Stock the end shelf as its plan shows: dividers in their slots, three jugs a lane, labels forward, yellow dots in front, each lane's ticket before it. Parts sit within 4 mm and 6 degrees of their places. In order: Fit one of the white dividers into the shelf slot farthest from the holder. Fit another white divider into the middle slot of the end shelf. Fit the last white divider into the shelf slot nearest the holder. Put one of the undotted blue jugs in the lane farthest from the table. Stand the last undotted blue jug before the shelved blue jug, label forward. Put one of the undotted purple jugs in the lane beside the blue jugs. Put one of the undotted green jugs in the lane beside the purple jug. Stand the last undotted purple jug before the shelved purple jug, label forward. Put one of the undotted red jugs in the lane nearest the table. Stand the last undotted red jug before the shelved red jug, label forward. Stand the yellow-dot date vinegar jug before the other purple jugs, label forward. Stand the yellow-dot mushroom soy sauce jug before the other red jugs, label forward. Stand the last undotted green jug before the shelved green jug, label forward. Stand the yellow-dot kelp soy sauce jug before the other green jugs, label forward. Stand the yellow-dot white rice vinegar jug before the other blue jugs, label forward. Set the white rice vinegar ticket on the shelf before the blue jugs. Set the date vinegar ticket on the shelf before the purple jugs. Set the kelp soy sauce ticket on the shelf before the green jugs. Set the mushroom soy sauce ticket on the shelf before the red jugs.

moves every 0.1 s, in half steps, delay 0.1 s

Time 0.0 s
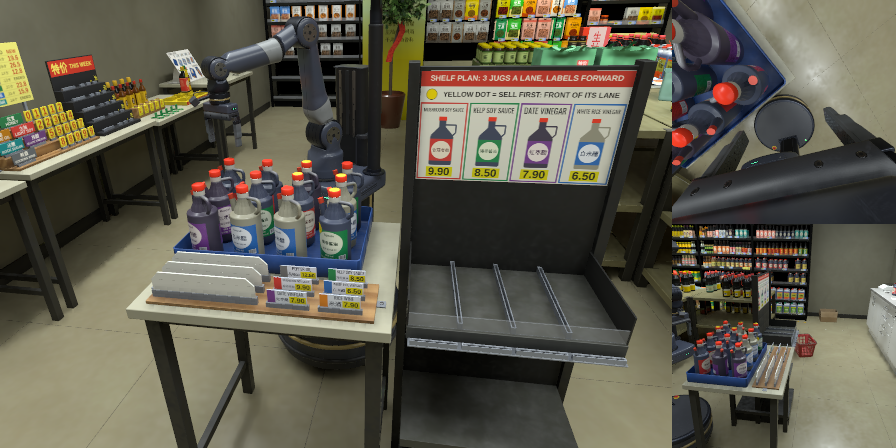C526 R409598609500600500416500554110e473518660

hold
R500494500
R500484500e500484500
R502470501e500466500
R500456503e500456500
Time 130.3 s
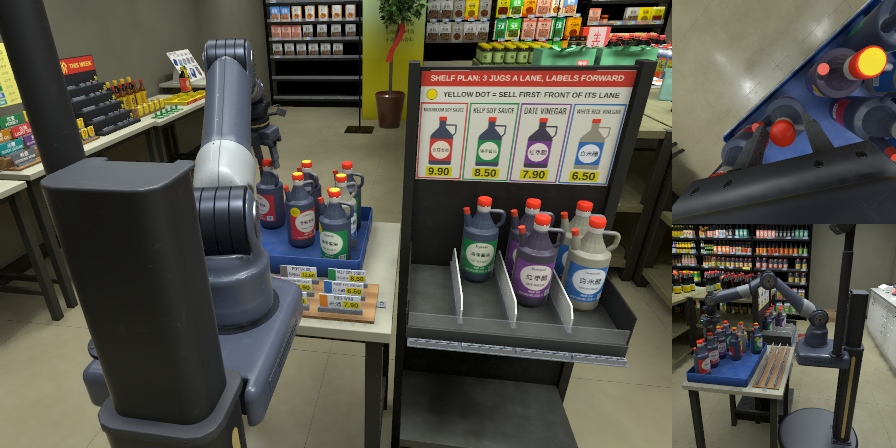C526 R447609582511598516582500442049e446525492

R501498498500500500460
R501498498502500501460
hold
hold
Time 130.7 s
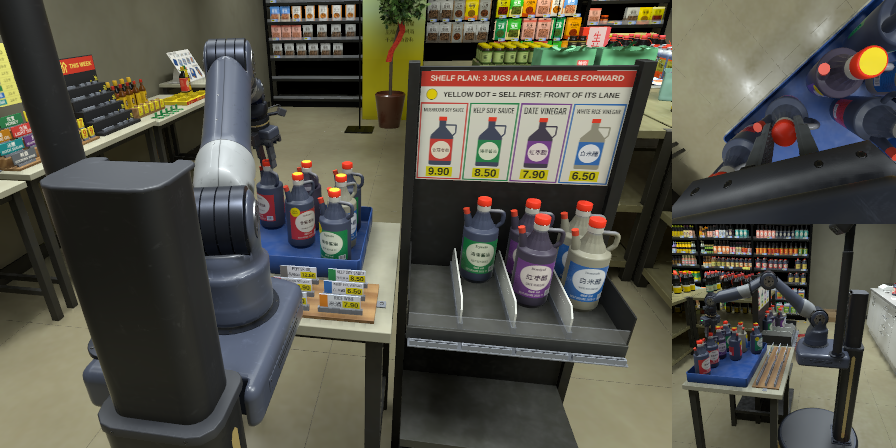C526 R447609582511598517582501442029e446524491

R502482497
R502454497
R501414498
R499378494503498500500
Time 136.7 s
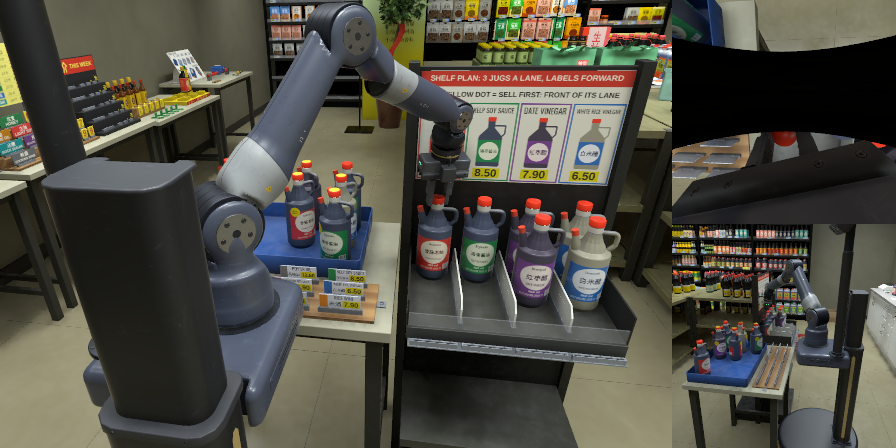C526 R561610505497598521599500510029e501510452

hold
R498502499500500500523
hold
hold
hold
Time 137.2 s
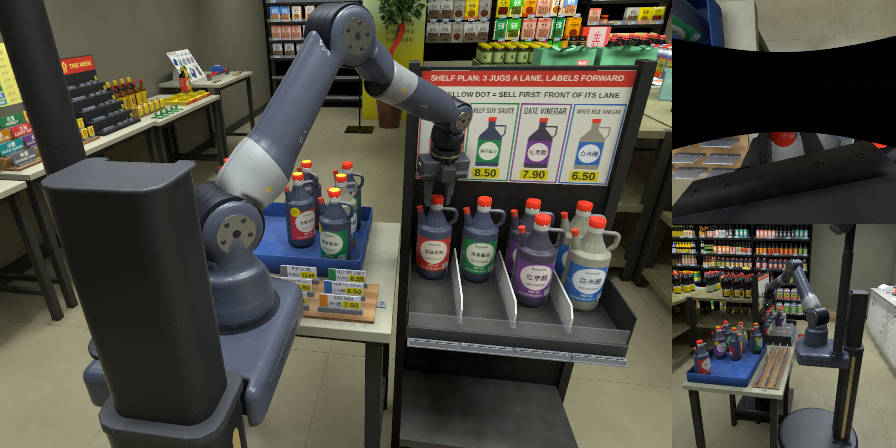C526 R561610505498598521599500510047e501510452

hold
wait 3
R499482494
R498454489
R476440482498508499500
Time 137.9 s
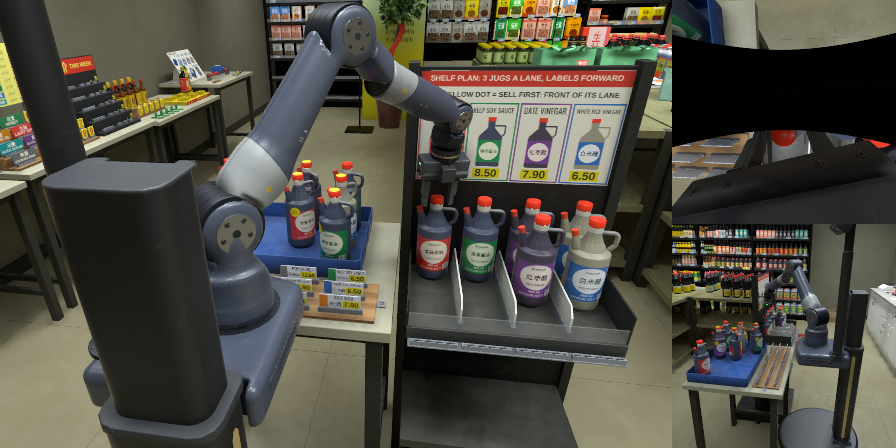C526 R561608505497598521599500510052e500509450

R432448478494520501500
R396464476492532501500
R378484478490538500500
R372496486487542501500
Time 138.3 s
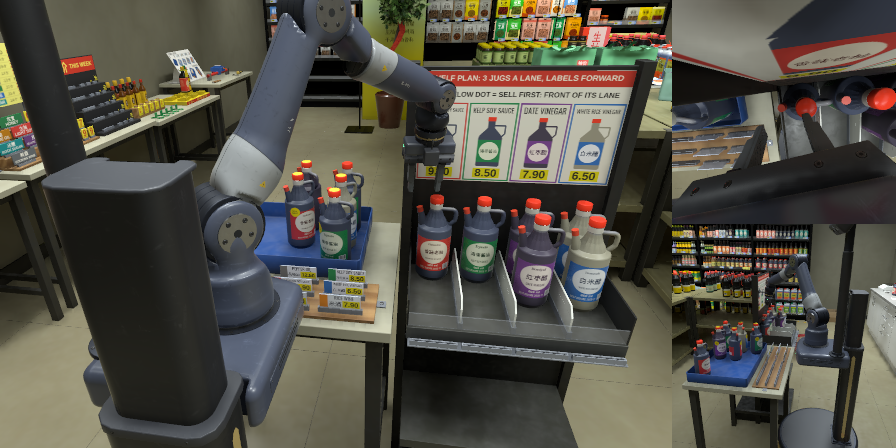C526 R544598500501599517600501492052e484497444

R368500498486548502500
R372502513486550505500
R373502531487552508500
R380500549486554509500
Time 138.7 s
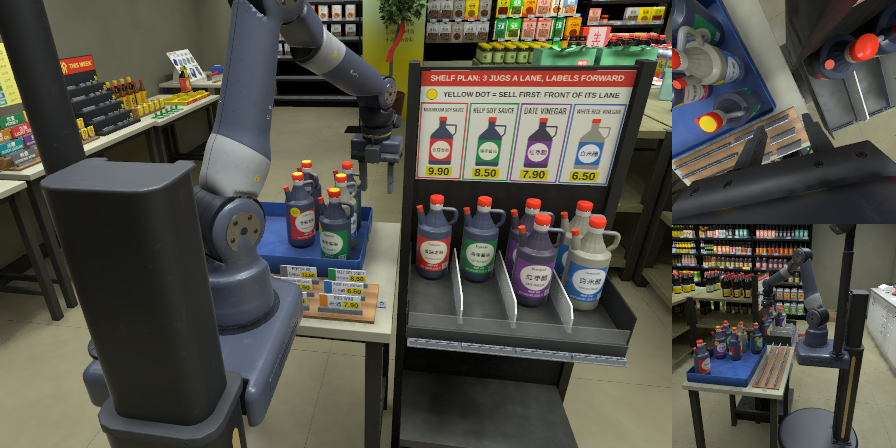C526 R516598501503600506591500458052e470493443

R385500562487558511500
R391502574489558512500
R394502584489560515500
R400502590491560516500
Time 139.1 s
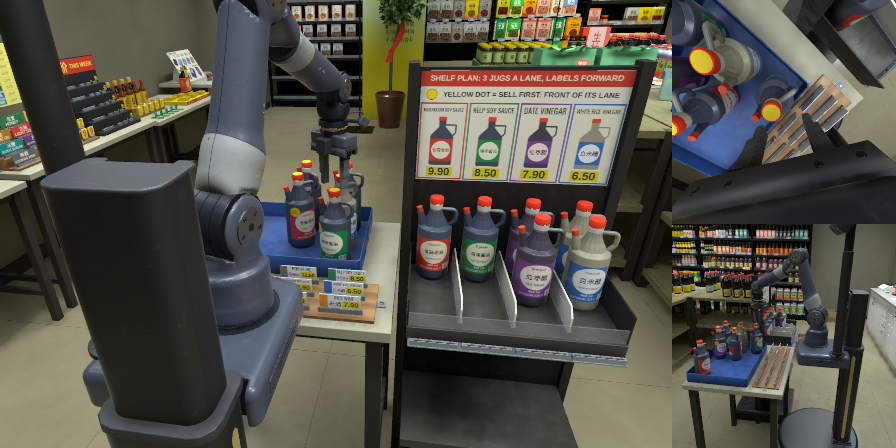C526 R491599515496600496565500424052e465495453

R400502593493560517500
R397502594494560518500
R399500592497560518500
R400500593498558516500
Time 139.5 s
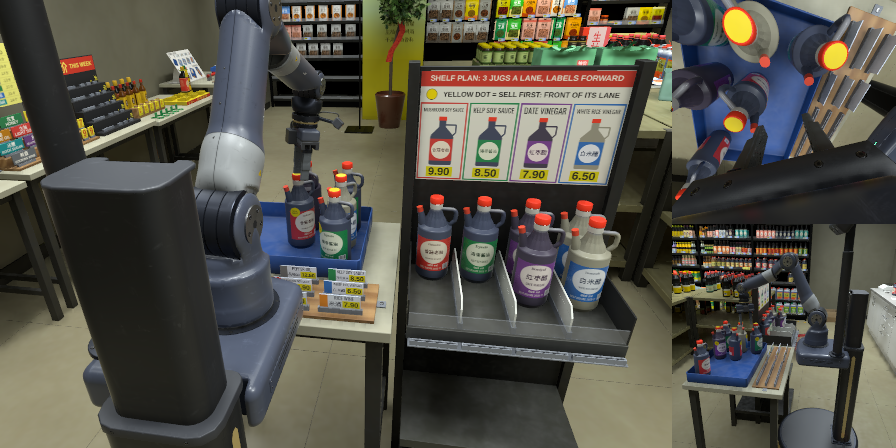C526 R469599535483598495525500403052e462502466

R401500596500556517500
R399502597501556518500
R399500597503554517500
R402500597505550514500
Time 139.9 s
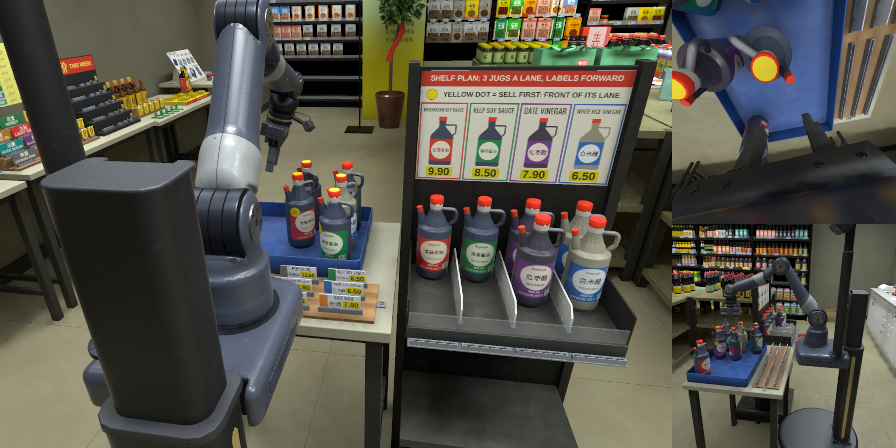C526 R445599558470595506478499402052e456509477

R402500597508546513500
R409500592508540513500
R420498583506534512500
R436498567504526508500
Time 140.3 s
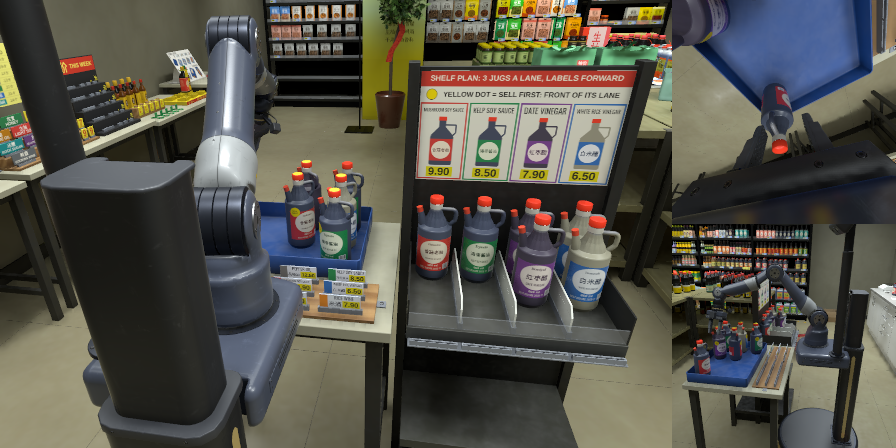C526 R427600575466593517453499412052e448518486

R452498549504518505500
R470500530505512504500
R488498513
hold
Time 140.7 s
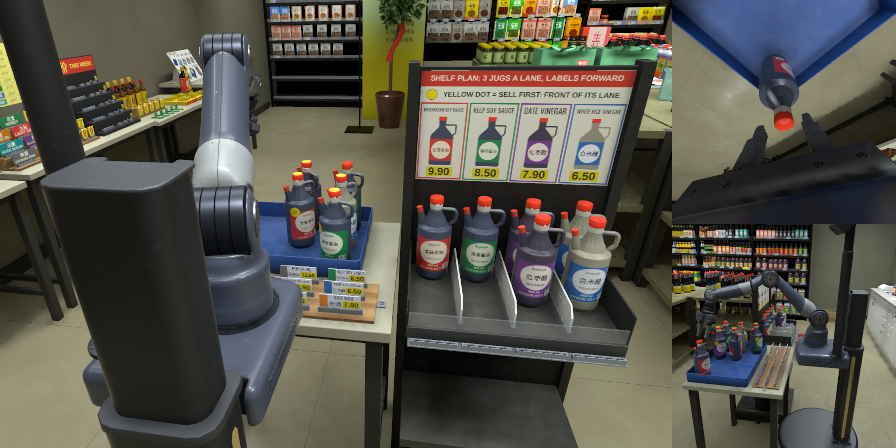C526 R417600584466591523442499419052e445522490

hold
hold
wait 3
R505498496
hold
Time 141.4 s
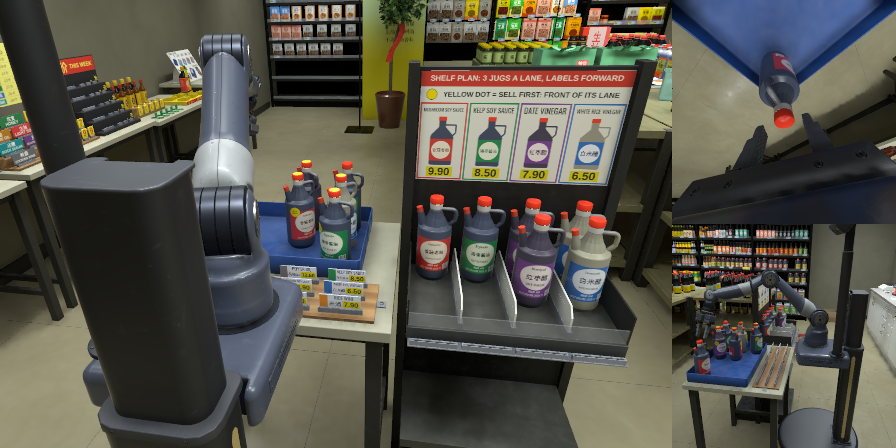C526 R418600585466591524442499418052e445522490

R504498498
hold
hold
R492516504
R483532510500498500500
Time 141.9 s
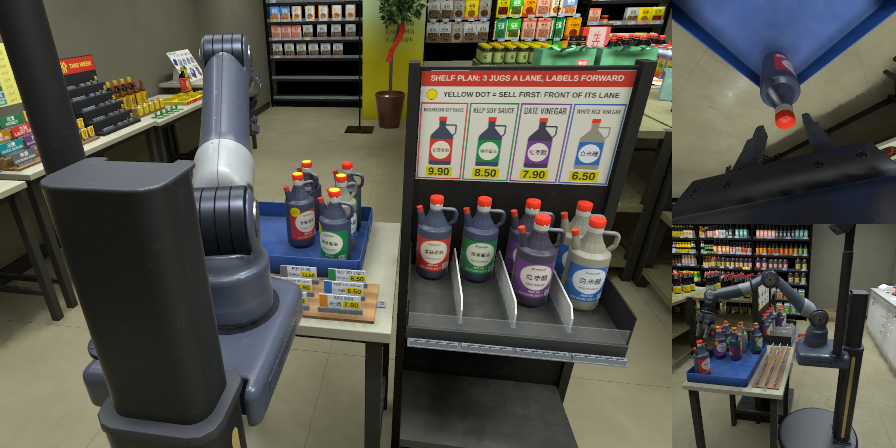C526 R418600585466591524442499419052e445523490

R481540509
R485534507
R493520502
hold
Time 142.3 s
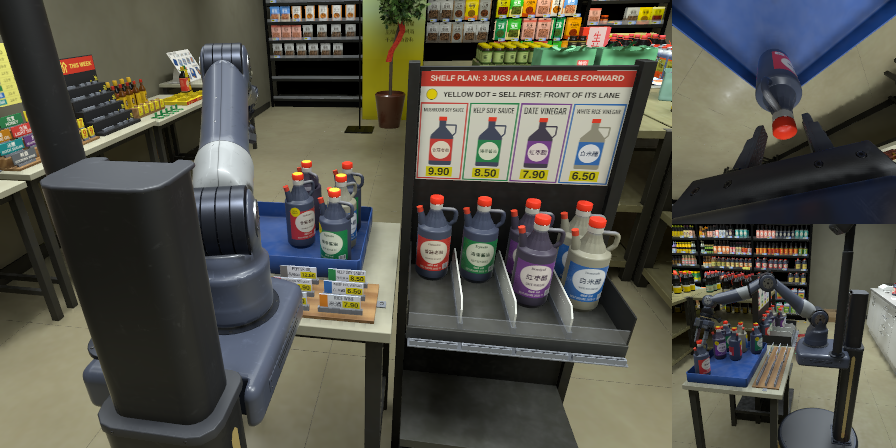C526 R414608587466591523443499418052e443528494

hold
hold
hold
R501498498500500500460
R501498498500500500460
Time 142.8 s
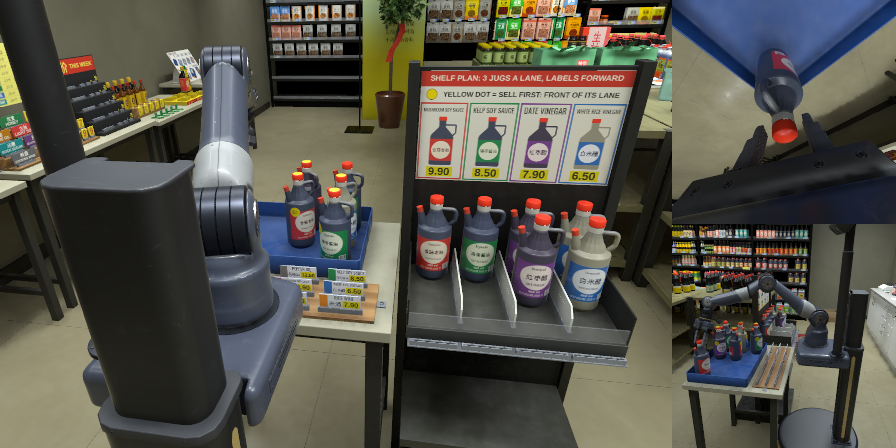C526 R414609587465591523443499418052e443528494

R501498498500500500460
R501496498500500500460
R502498497500500500467
R502498497
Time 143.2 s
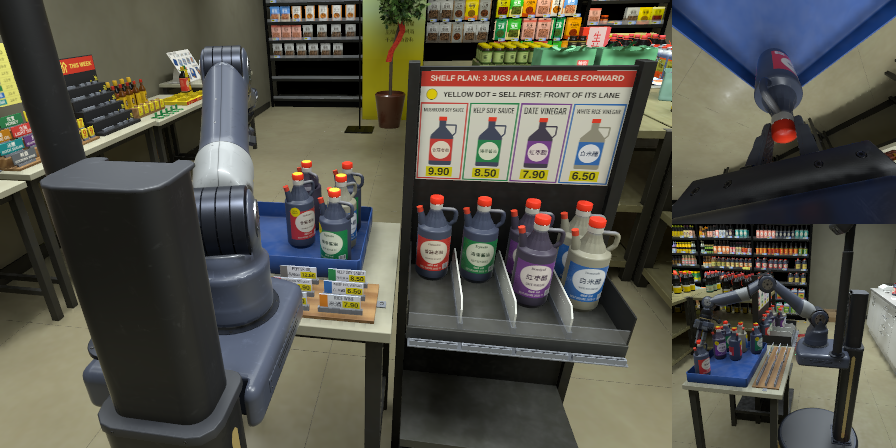C526 R414609587466591523443499418030e443528494

R501482498
R501452498
R502412497
R505376494
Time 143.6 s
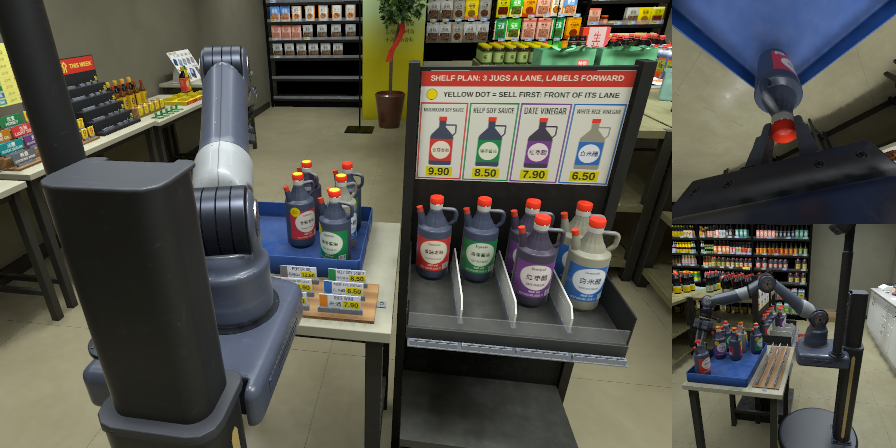C526 R414603587466592522443498418030e443526492

R520388470503498502500
R543428430
R560468398500496500500
R566482385
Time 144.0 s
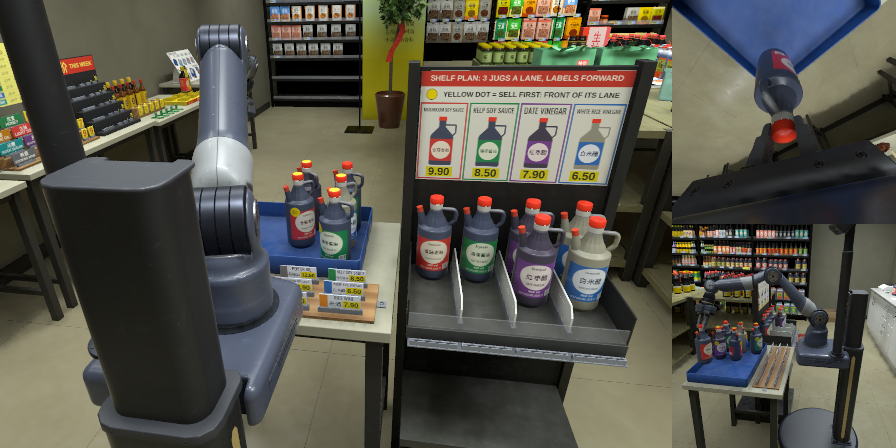C526 R420585577465591523444499417030e447510479

R566490385498496499500
R567494388500494500500
R568494386
R567494388499496502500
